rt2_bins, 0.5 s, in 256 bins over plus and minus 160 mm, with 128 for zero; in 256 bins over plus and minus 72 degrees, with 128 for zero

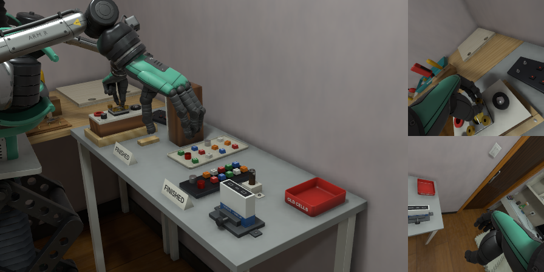R 261 -479 343, 1 -1 -100, 77 -63 1, 60, tips 15 9 124, 21 84 125, 4 84 125, -12 85 122, -27 87 109. L 439 386 116, 0 0 -100, 5 -100 0, 9, tips 15 -34 124, 24 -58 125, 6 -58 125, -10 -40 60, -21 -40 55. Base. Camera -43 -1186 645, 43 82 -39, 88 -47 -3

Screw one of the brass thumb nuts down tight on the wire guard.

0 128 128 128 128 128 128 94 128 128 128 128 128 128 128 128 128 128 128 128 128 128 128 128 128 128 128 127 49 255 128 128 128 128 128 128 128 128 128 128 128 127 127 128 126 128 128 128
